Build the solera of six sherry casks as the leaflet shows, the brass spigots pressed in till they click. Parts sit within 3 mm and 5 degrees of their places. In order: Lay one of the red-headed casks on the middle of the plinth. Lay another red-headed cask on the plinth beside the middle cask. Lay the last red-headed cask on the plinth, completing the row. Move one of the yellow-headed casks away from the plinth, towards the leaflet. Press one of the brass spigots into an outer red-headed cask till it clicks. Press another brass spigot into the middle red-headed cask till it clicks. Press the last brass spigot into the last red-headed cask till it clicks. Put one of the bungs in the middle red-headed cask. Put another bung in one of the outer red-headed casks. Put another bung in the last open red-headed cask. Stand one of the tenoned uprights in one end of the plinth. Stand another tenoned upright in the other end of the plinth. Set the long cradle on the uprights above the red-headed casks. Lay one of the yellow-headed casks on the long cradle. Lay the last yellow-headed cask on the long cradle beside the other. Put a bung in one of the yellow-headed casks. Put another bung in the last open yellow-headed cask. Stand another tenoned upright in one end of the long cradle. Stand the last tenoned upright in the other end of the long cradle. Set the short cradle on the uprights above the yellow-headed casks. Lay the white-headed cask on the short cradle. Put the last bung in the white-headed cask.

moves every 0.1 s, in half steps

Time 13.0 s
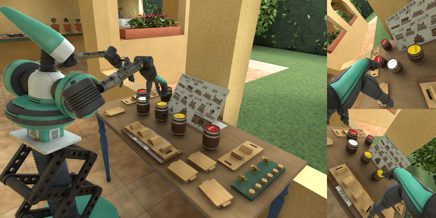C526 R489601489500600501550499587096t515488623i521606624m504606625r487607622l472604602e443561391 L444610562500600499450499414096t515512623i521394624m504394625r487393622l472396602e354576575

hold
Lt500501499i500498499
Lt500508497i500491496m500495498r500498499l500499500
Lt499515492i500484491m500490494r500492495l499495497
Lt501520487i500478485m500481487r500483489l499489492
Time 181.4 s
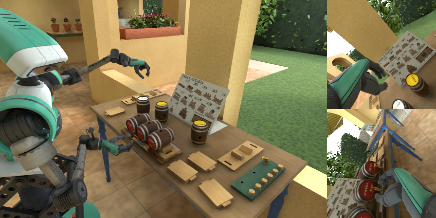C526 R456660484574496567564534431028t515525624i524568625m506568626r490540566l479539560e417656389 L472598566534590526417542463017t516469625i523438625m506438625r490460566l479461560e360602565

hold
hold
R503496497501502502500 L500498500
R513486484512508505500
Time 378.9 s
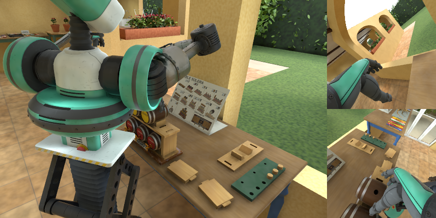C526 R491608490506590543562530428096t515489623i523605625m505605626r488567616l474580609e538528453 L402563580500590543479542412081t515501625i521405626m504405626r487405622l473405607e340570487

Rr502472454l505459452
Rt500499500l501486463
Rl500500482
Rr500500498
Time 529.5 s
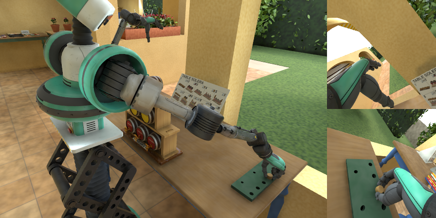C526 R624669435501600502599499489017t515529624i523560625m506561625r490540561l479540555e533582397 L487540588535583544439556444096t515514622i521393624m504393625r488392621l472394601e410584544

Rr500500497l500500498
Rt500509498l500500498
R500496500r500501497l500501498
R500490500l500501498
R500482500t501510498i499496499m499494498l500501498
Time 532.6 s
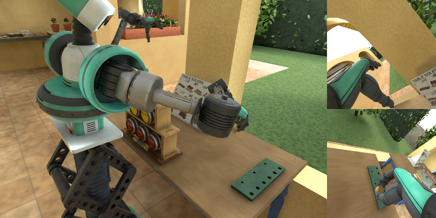C526 R580619458502600503600498493016t515529624i524559625m506561625r490543556l478542551e537564374 L487540588535583544439556444096t515514622i521393624m504393625r488392621l472394601e410585544

R417440539500476503500
R417442539500470503500
R419444537498464501500e504482505
R419444540498462501500e506478510
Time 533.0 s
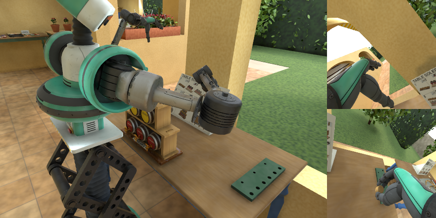C526 R563608465501600502599499512016t515529624i524559625m506561625r490543556l478542551e537561375 L487540588535583544439556444096t515514622i521393624m504393625r488392621l472394601e410585544

R420444539500462500500
R419446537501462502500
R419446537501460502500
R419448537500460503500
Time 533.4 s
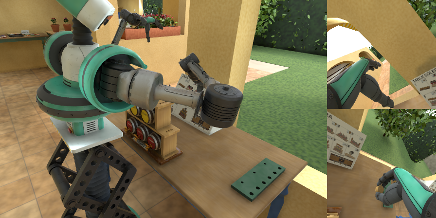C526 R546596473501600503592498539016t515529624i524559625m506561625r490543556l478542551e538558378 L487540588535583544439556444096t515514622i521393624m504393625r488392621l472394601e410585544

R420448539498462501500
R422448538500462500500
R420450536501462502500
R420452536501462502500e507480539
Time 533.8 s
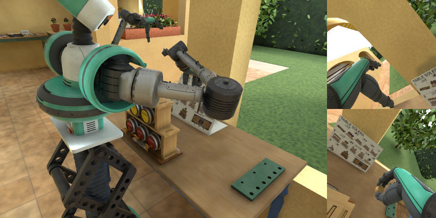C526 R529586481500600502578498563016t515529624i524559625m506561625r490543556l478542551e540556385 L487540588535583544439556444096t515514622i521393624m504393625r488392621l472394601e410584544

R419450537500462500500
R419452537500462500500
R420454539500462503500
R422456538500462503500
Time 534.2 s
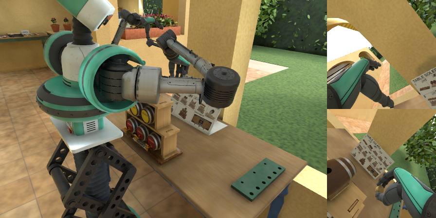C526 R513576489500600502558499582016t515529624i524559625m506561625r490543556l478542551e541552396 L487540588535583544439556444096t515514622i521393624m504393625r488392621l472394601e410584544

R420456536500462500500
R420458536502462499500
R419462537501462502500e489478562
R420466536501462502500
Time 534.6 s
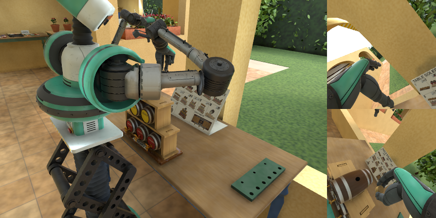C526 R496568496500600501533499594016t515529624i524559625m506561625r490543556l478542551e540548410 L487540588535583544439556444096t515514622i521393624m504393625r488392621l472394601e410584544

R426474534501466502500
R437486530501470502500
R453504522501478502500
R471518512500486500500
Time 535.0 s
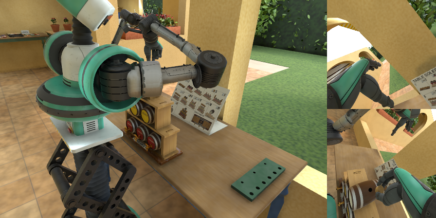C526 R482565503499600501512499599016t515529624i524559625m506561625r490543556l478542551e537546420 L487540588535583544439556444096t515514622i521393624m504393625r488392621l472394601e410584544

R487524506
R496520501
R500512500
R500506500
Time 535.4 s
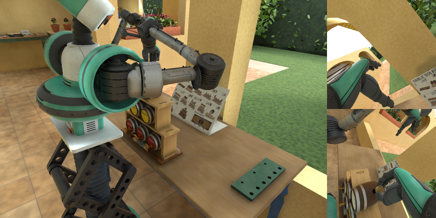C526 R481569503499600501509499600016t515529624i524559625m506561625r490543556l478542551e537548421 L487540588535583544439556444096t515514622i521393624m504393625r488392621l472394601e410584544

hold
hold
R502500499500498500500
hold
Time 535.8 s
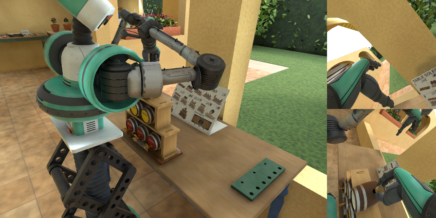C526 R481569503499600501509499600016t515529624i524559625m506561625r490543556l478542551e537549421 L487540588535583544439556444096t515514622i521393624m504393625r488392621l472394601e410584544

hold
hold
R497502500
R497506500
R497510500
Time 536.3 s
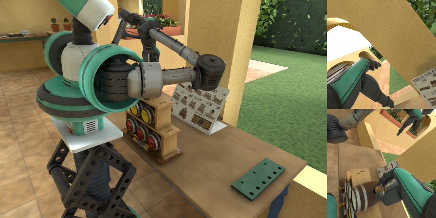C526 R481570503499600501509499600016t515529624i524559625m506561625r490543556l478542551e537549420 L487540588535583544439556444096t515514622i521393624m504393625r488392621l472394601e410584544

R500512500
R500514500
R499514498
R497512500
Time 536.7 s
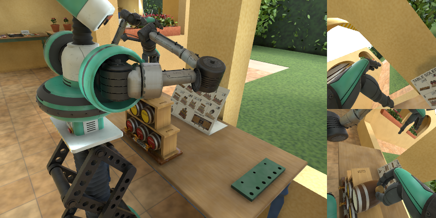C526 R480573503499600501509499600016t515529624i524559625m506561625r490543556l478542551e537550420 L487540588535583544439556444096t515514622i521393624m504393625r488392621l472394601e410584544

R500508500
R500504500
R500502500
hold
hold
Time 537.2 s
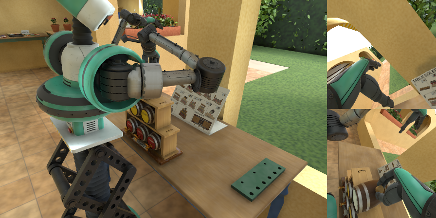C526 R480574503499600501509499600016t515529624i524559625m506561625r490543556l478542551e537551420 L487540588535583544439556444096t515514622i521393624m504393625r488392621l472394601e410584544

hold
R500504500
R499508498
R499510498
R500508500t501508498i499497499m500494498
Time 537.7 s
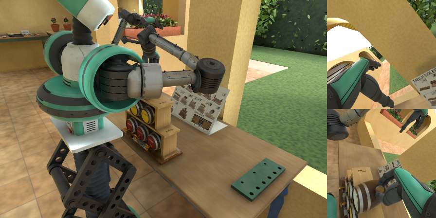C526 R480575503499600501509499600016t515529624i524559625m506561625r490543556l478542551e537552420 L487540588535583544439556444096t515514622i521393624m504393625r488392621l472394601e410584544

Rt500503499i500499499m500498499
Rt500499500i500501500m500501500
Rt500499500i500502500m500502500
Rt500498500i500502500m500502500
Rt500498500i500503500m500502500
Rt500494500i500507500m500507500r500499501l500499501
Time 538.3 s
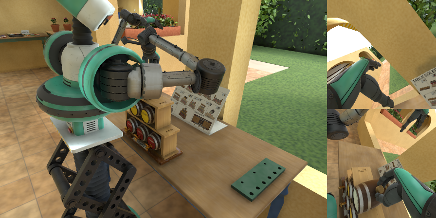C526 R480576504499600501509499600022t515526624i524563625m506564625r490543556l478542551e537552420 L487540588535583544439556444096t515514622i521393624m504393625r488392621l472394601e410584544

Rt500494500i500510500m500510500r500500503l500500503
Rt500496500m500511500r500498506l500499504
Rt500499500m501506500r500499503l501497504
Rm501500500r500497504l501498505
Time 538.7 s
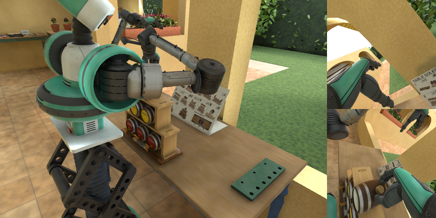C526 R480576504499600501509499600037t515521624i524572625m506575625r490541561l478540556e537552420 L487540588535583544439556444096t515514622i521393624m504393625r488392621l472394601e410584544

Rr500498504
hold
R499498498l501500502
Rr500501501
R500498500r500501501
Rr500501501
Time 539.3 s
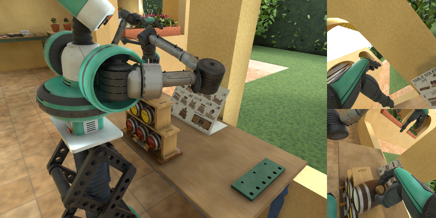C526 R480576503499600501509499600035t515522624i524572625m507572625r490540565l479539560e537552420 L487540588535583544439556444096t515514622i521393624m504393625r488392621l472394601e410584544

R500496500
R500492500
R500482500
R499472498
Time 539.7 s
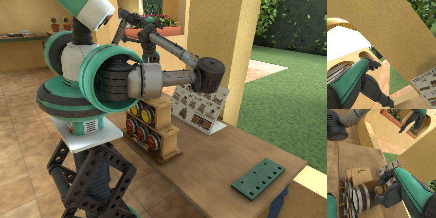C526 R480573504499600501509499600035t515522624i524572625m507572625r490540566l479539560e537551420 L487540588535583544439556444096t515514622i521393624m504393625r488392621l472394601e410584544

R499460498
R502450499
R500442500e495466510
R500440500498500501500e493464511
